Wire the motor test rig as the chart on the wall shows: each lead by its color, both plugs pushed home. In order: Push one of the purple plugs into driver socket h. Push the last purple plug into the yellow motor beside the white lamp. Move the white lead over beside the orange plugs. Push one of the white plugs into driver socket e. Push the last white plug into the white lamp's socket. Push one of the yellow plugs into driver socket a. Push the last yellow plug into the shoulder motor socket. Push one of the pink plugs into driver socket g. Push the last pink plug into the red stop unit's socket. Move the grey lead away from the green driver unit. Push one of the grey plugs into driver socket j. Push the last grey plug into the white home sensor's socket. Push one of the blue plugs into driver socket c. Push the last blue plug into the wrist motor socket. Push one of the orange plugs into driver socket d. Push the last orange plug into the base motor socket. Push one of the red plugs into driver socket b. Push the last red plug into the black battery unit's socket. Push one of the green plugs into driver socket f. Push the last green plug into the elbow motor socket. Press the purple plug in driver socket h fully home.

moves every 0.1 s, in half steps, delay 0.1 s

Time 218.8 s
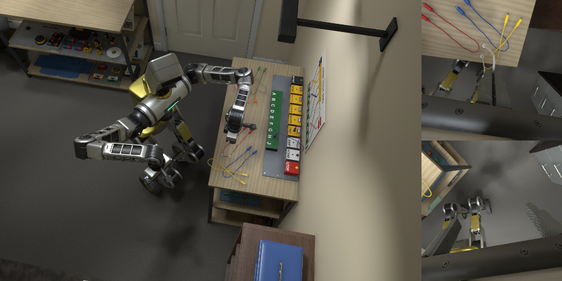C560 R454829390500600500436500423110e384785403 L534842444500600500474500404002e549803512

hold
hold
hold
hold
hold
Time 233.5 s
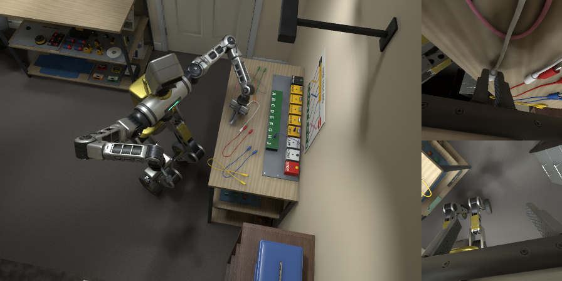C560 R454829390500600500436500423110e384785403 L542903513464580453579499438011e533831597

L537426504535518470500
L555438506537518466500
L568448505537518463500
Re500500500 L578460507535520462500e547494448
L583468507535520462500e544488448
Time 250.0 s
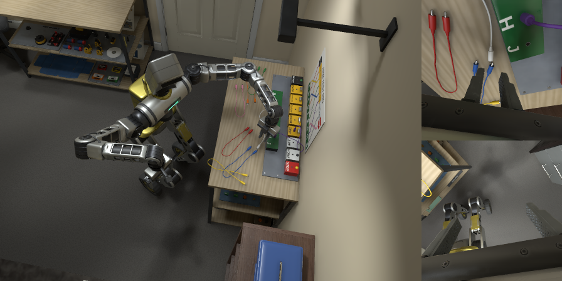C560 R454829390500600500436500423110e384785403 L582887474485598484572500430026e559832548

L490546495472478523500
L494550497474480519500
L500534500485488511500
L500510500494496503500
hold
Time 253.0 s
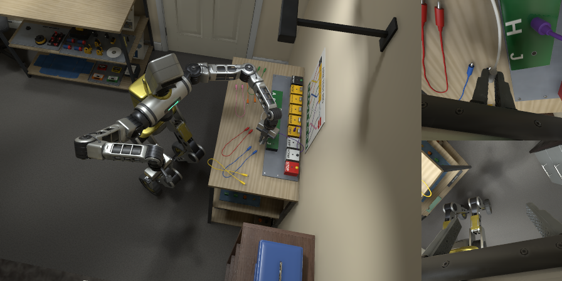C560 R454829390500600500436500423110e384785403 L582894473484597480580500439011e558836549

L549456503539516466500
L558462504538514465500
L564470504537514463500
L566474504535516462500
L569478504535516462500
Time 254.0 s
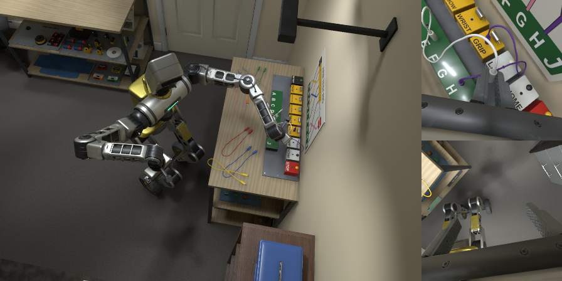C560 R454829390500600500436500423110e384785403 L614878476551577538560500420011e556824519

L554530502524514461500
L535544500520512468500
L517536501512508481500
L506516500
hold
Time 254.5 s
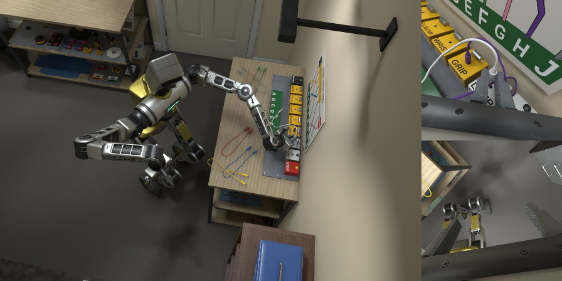C560 R454829390500600500436500423110e384785403 L627885476575549544550500413011e554832512

hold
hold
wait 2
L500500503
hold
hold
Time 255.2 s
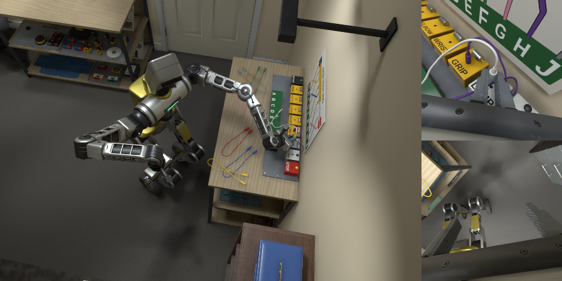C560 R454829390500600500436500423110e384785403 L626885477575549544550500413011e554832512

hold
L501510507
L501518516
L501526513
L500526500
L495518474
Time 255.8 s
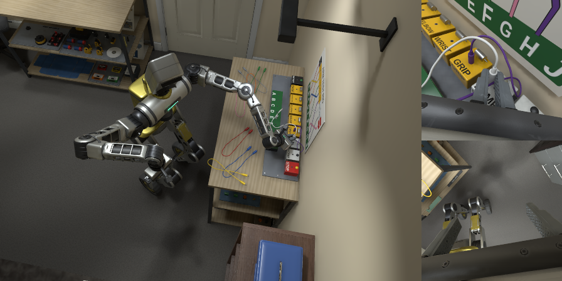C560 R454829390500600500436500423110e384785403 L627888479575549544550500414011e554833514

L490504454
L488500443
L488498446
L493484471
L500472500
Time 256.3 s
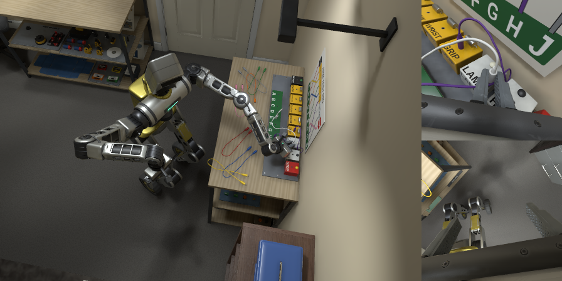C560 R454829390500600500436500423110e384785403 L625890468575549544550501414011e548839502

L506474524
L509488536
L511494541
L510494540
L506496524
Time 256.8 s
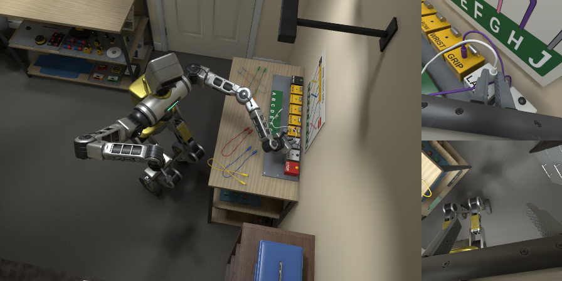C560 R454829390500600500436500423110e384785403 L626885473575549544550500413011e552833509

hold
L500500500
hold
L500500503
L497506511500500497500
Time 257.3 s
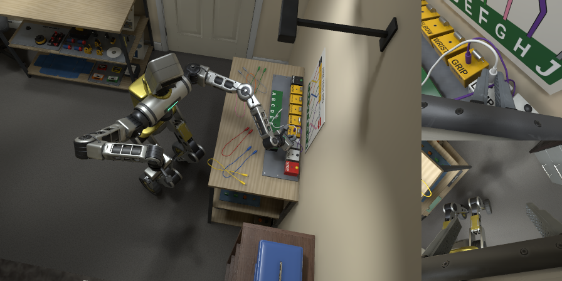C560 R454829390500600500436500423110e384785403 L626885476575549544550500413011e554832512

L494514517
L495524513501500499500
L500528503
L508520485
L517506471
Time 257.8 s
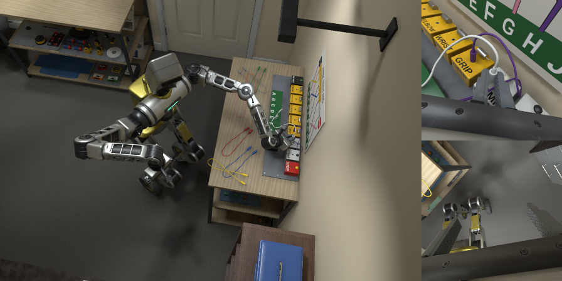C560 R454829390500600500436500423110e384785403 L626889479576548544550500413011e554834514

L520500463
L518500467
L506500486
L494498508
L491498519
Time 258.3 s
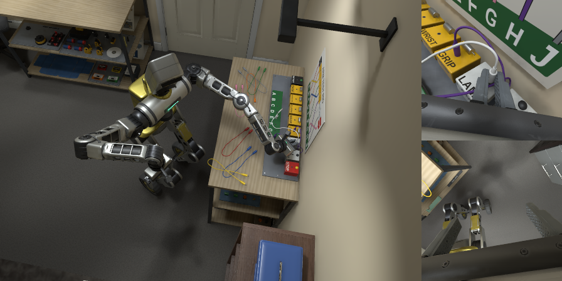C560 R454829390500600500436500423110e384785403 L629890472576548544550500414011e549840503

L492500518
L494510508500500500500
L499520501
L500528500
L499532501
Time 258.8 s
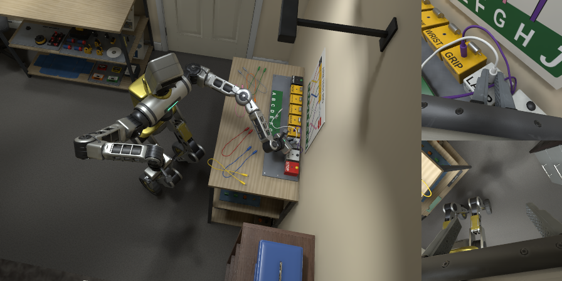C560 R454829390500600500436500423110e384785403 L628891475576547544550500413011e551838508

L501530501
hold
hold
L501508501
L501498501
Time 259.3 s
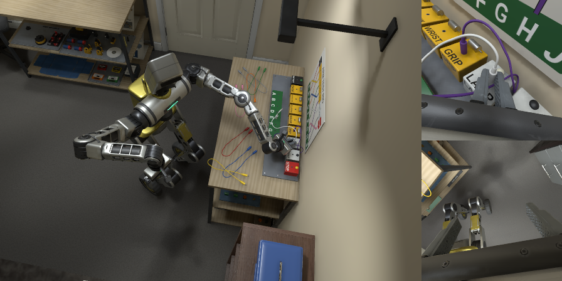C560 R453829390500600500436500423110e384785403 L628893475577546544550500413011e550840507

L500494503
hold
hold
L500494500501498499514
hold
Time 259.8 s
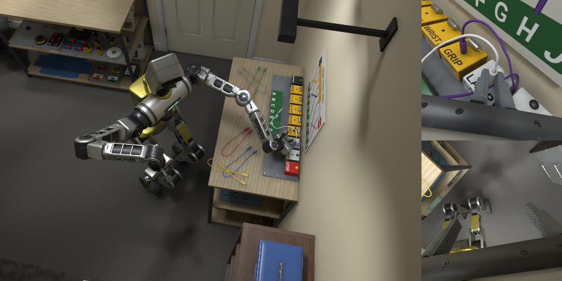C560 R454829390500600500436500423110e384785403 L628893475576548543549500413011e551839508

hold
hold
L494498497
L468478483
L442456467499502501500e507454507
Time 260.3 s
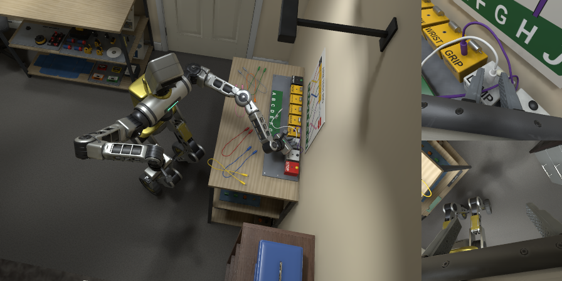C560 R454829390500600500436500423110e384785403 L627892475576548544550500413025e551839508

Re501502501 L426446459497514506500e513436520
L428448461495526510500
L443462471495538515500
L460474480494546520500
L468484486496550523500
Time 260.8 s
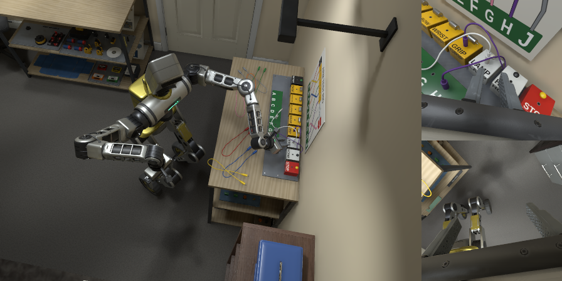C560 R454829390500600500436500423110e384785403 L611880465579554529534500406025e555824516

L468488489496552523500
L465490489499552523500
L464492490501552521500
L465494489503550521500
L465496492505550520500
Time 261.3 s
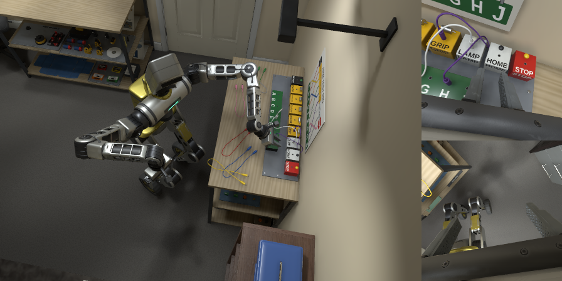C560 R454829390500600500436500423110e384785403 L603877462573568494492501400025e558817536

L465494492506552521500e497488547
L463496493508552520500e496488539
L462496492511550517500
L463498493514550517500
L465500492515552516500
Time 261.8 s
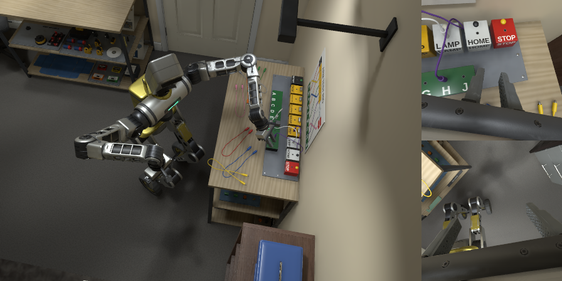C560 R454829390500600500436500423110e384785403 L592876460547582468444500417025e557815547

L465500492515552516500
L465502489518552513500
L468502486518552511500
L468504483519552509500
L470504482521552508500
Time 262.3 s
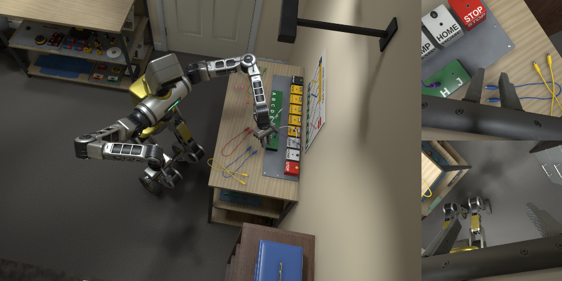C560 R454829390500600500436500423110e384785403 L583876457519592465412500452025e558816546

L472506479521552505500
L477506478520550504500
L478510477521550502500
L481510474521552499500
L481510471521552497500e487498427
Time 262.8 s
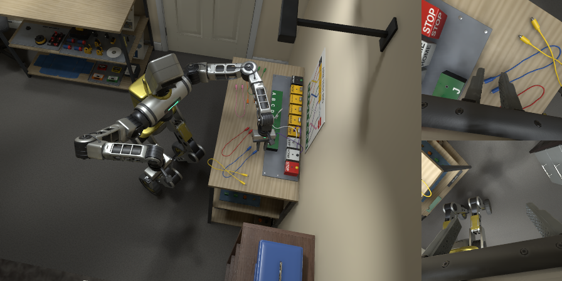C560 R454829390500600500436500423110e384785403 L576877451501598479400500498025e558817533

L484512471521550497500e483498426
L487510468521550494500
L488512467520552492500
L488514467517552489500
L488514467516550488500
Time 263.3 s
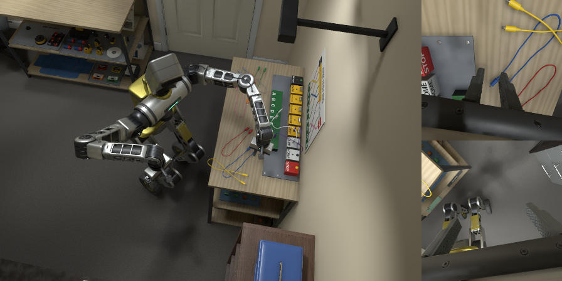C560 R454829390500600500436500423110e384785403 L572880443499600499410500544025e553817513

L488512467516550485500
L487512468516550485500
L486512467515552484500
L484510468511552482500
L483510470509550481500
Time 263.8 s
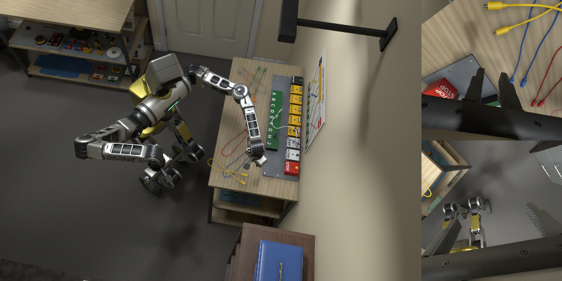C560 R454829390500600500436500423110e384785403 L568884434514598511440500580025e545819498

L483510470509550481500
L480510470506550480500
L477510469504550480500
L474510472502552479500
L474510472501552477500
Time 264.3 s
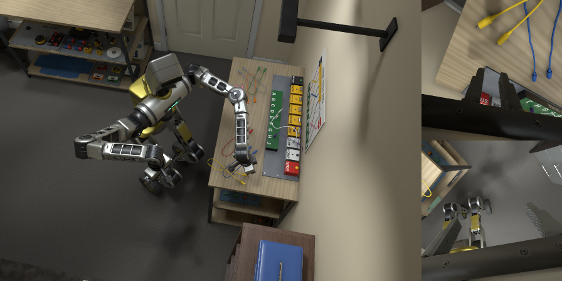C560 R454829390500600500436500423110e384785403 L563886426536593506483500599025e541818493

L474510475499550479500
L475514476498550480500
L478520479495550480500
L481526482492550480500e505492509
L485536487491548481500
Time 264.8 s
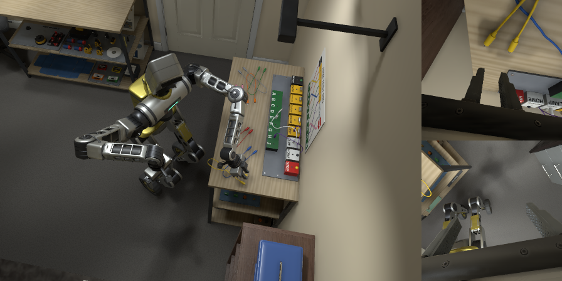C560 R454829390500600500436500423110e384785403 L557890420552584484530500595025e541816494

L488544490492542486500
L492532494495524494500
L497512497497508497500
hold
L500500500500500500500
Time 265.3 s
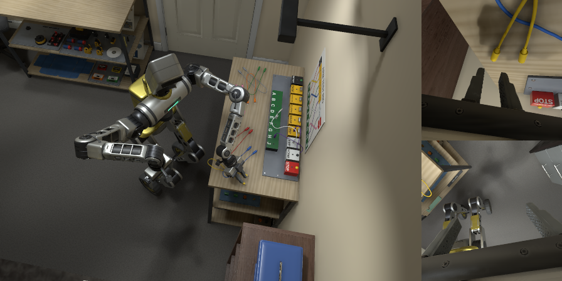C560 R454829390500600500436500423110e384785403 L554898417553577464556500583025e543817496

L500504500
L501524501
L501544501499502499500
L501548501
L500538500
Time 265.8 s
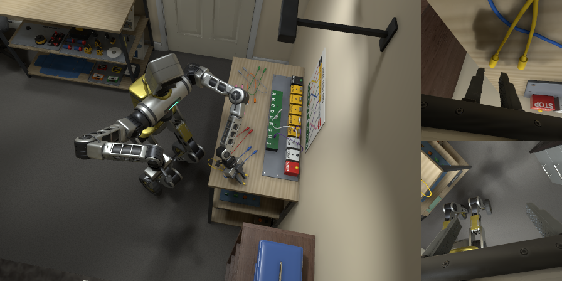C560 R454829390500600500436500423110e384785403 L554901417553577464557500582025e543821495

L500520500
hold
hold
L500500500
hold
hold
L501500499
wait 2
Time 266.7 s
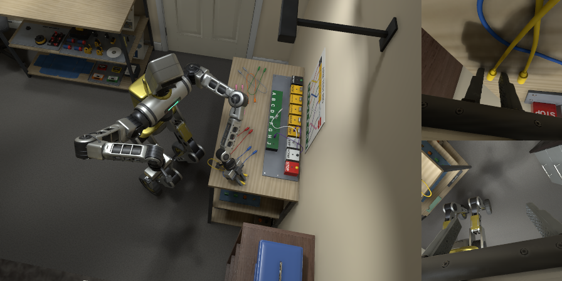C560 R454829390500600500436500423110e384785403 L554908417553576463557500582025e543824494

hold
L499498499500500500474
hold
L500500500
hold
hold
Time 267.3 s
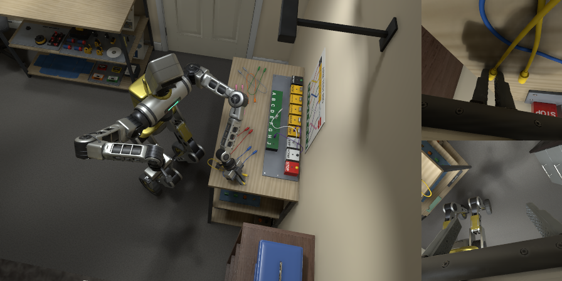C560 R454829390500600500436500423110e384785403 L554907417553576463557500582011e543824494

hold
L498464515504488504500
L495428532507476510500
L489420556508464517500
L484438577510454523500
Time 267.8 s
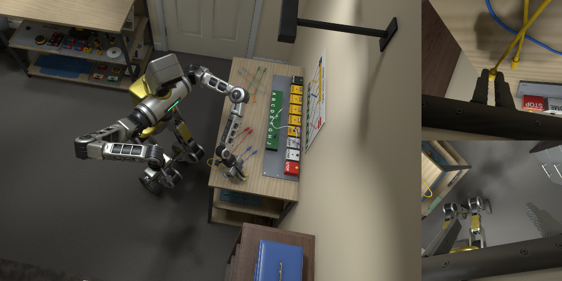C560 R454829390500600500436500423110e384785403 L554898422553579471548501588011e543819496

L481454594510450526500
L481466603509450524500
L483476608506448524500
L488482610503448527500e529478572
L492486611500448527500
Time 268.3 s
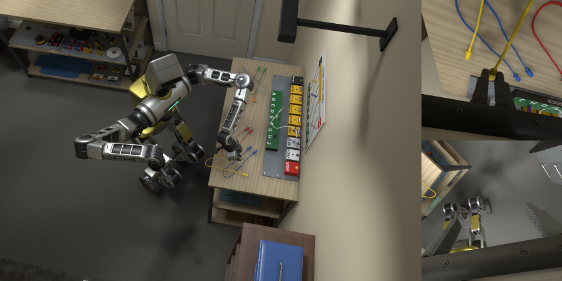C560 R454829390500600500436500423110e384785403 L549888447541591497504501600011e549809508

L496488613498450527500
L500492612496450528500
L503494612495448527500
L506496612492448524500
L509496612489450524500
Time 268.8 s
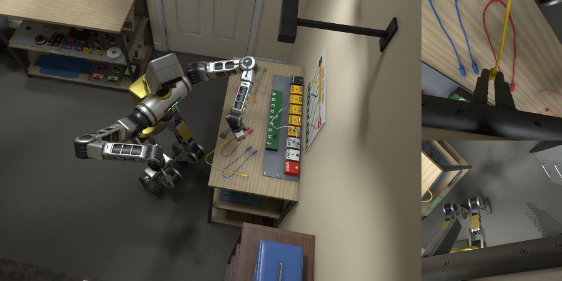C560 R454829390500600500436500423110e384785403 L548886477516598507459501591011e556808536

L511498612486450524500
L514500612485450522500
L516502611484450518500
L514502609482450516500
L517500610481450515500
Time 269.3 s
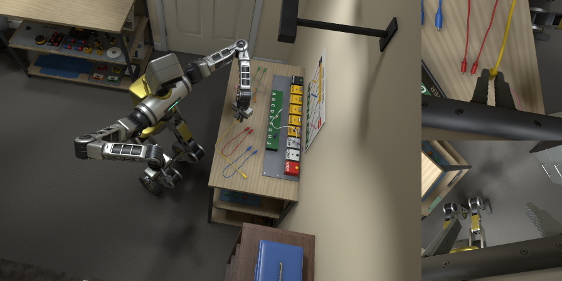C560 R454829390500600500436500423110e384785403 L551885506496600494422501563011e549819577

L520500607480450513500
L524500606478450512500e382596591
L526500604476452509500e377594568
L529500602476452506500e384582545
L533498603477450505500e394562530
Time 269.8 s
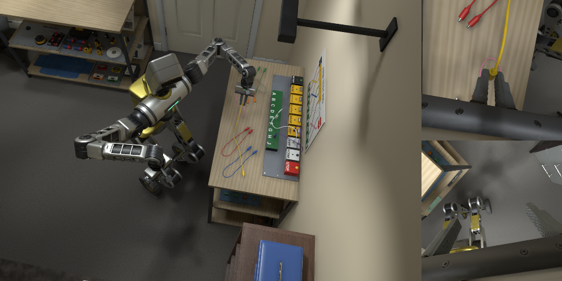C560 R454829390500600500436500423110e384785403 L557885534494595470403501522011e519843605

L539496600476450503500e409552517
L543496599476450501500e425542507
L553496590475450496500e445534499
L564496580476450495500e466528496
L578498564476450492500e489524491
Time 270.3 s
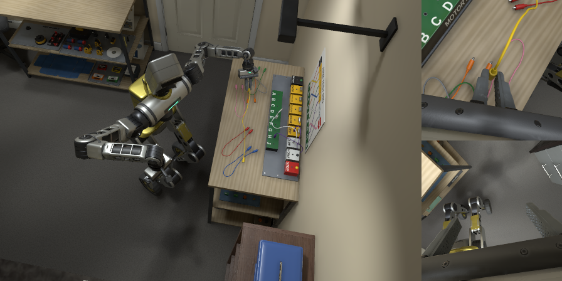C560 R454829390500600500436500423110e384785403 L567884558509587451402500481011e496856609

L592502546478450491500e506522489
L601504523479450487500e519520488
L610508507481450485500e527520485
L622510490482454484500e544512483
L628510479485460484500e562502481
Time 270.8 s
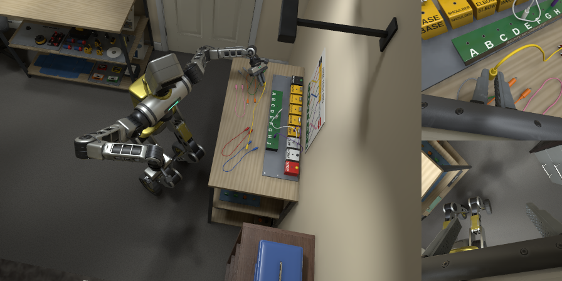C560 R454829390500600500436500423110e384785403 L594886568544572446423499436011e499862606

L616510474492472488500e567492481
L591508475496484493500e566484483
L553504484
L520500492
L503498497
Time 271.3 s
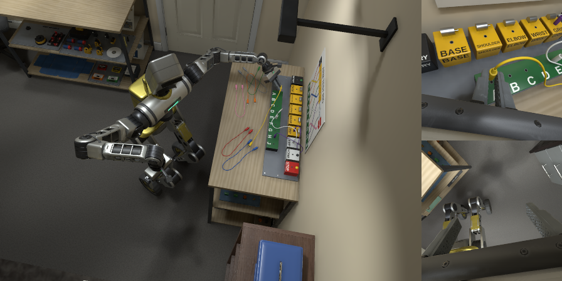C560 R454829390500600500436500423110e384785403 L617888564558565451435500424011e514860602

hold
hold
hold
L496510493
L492522488
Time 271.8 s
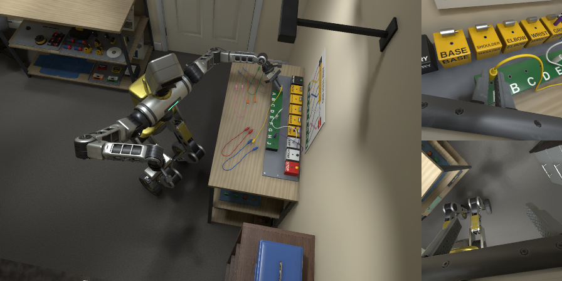C560 R454829390500600500436500423110e384785403 L617888563558565451435500424011e514860602

L493528493
L497524497
L500522500
L500524500
L500526500e497512494
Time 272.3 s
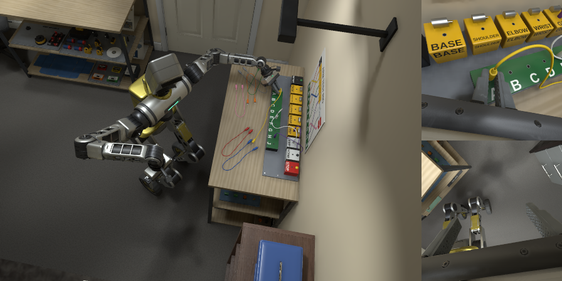C560 R454829390500600500436500423110e384785403 L616894562558565451435500424011e513861602

L500532500e499514493
L500530500
hold
hold
L500506500
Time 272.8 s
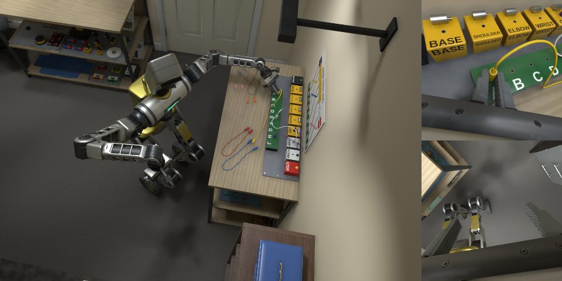C560 R453829390500600500436500423110e384785403 L616896562559563450435501424011e512863601

L500496500
L500494500
hold
hold
L500494500500500500514
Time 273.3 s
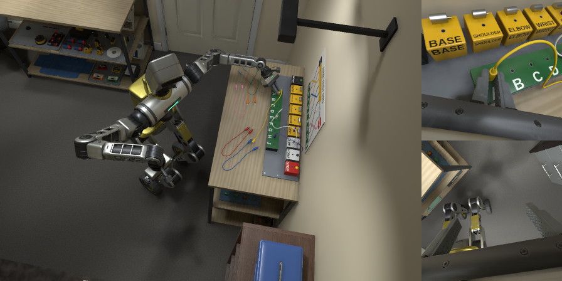C560 R454829390500600500436500423110e384785403 L616896562558565451435500424011e513862601

hold
hold
hold
L487488509
L468460527e468504513
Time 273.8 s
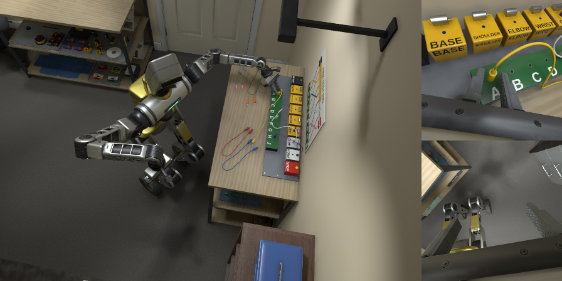C560 R454829390500600500436500423110e384785403 L616895562558565451435500424025e513862601

L451440532504492504500e457494521
L441436525511480515500e460480524
L438448501518470525500e479466522
L437470471517464530500e501462516
L442486447517462533500e527458508
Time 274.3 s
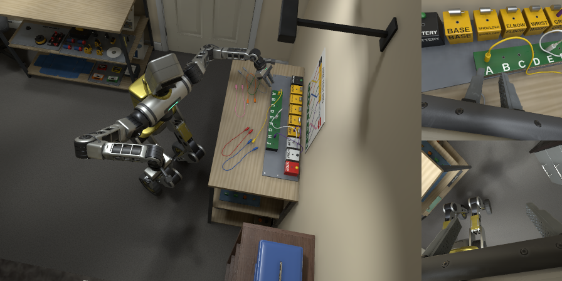C560 R454829390500600500436500423110e384785403 L601881566556576466448500414025e504858606

L447494434516460535500e554450499
L452500427514460536500e574444489
L459502424511462536500e587438476
L466502422507462537500
L469504422504462537500
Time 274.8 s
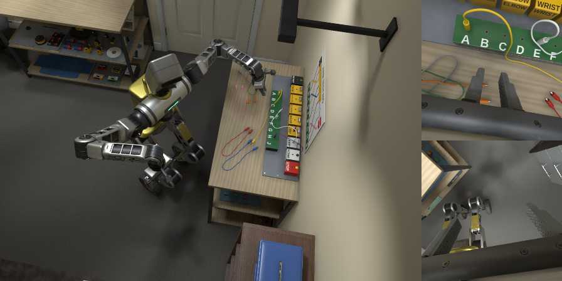C560 R454829390500600500436500423110e384785403 L589880548536593493482500402025e519845605

L473506421503462538500
L476508418500462538500
L480510414496460537500
L482510413494460535500
L483510414492462535500
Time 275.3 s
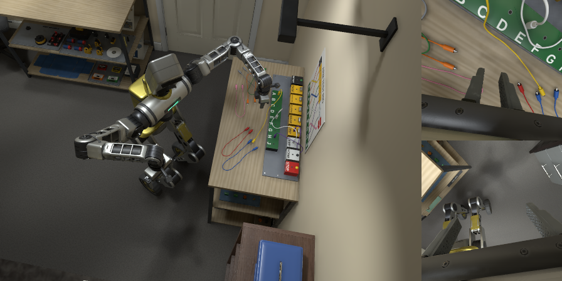C560 R454829390500600500436500423110e384785403 L583883526503600501518500402025e541825589

L483510414489462535500
L483510417486462535500
L483510417483462532500
L482510419480462532500
L480512420479462530500
